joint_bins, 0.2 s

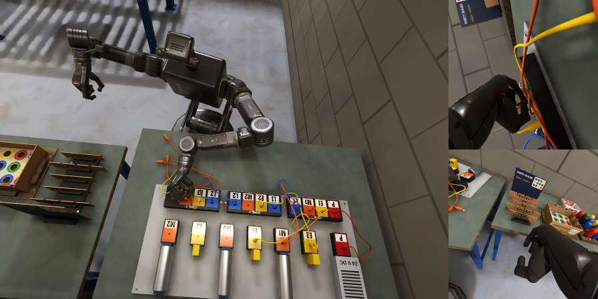R joints 143 83 -73 119 105 -93 47, 421 -321 985, 0 26 -97, 100 0 0, 12, tips 18 27 106, 17 66 108, 7 43 74, -10 40 66, -21 39 59. L joints 131 37 -111 108 30 -74 24, 693 207 876, 59 70 -41, -77 64 -2, 1, tips 18 -34 107, 19 -57 109, 7 -44 64, -10 -42 57, -22 -42 51. Torso joints 84. Base. Camera 878 362 1742, -47 -9 -88, -33 94 8

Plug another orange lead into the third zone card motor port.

128 128 128 128 128 128 128 34 128 128 128 128 128 128 128 128 128 128 128 128 128 128 128 129 127 129 129 129 127 128 30 128 135 130 127 120 129 128 128 132 128 129 134 129 129 132 128 128 128 128
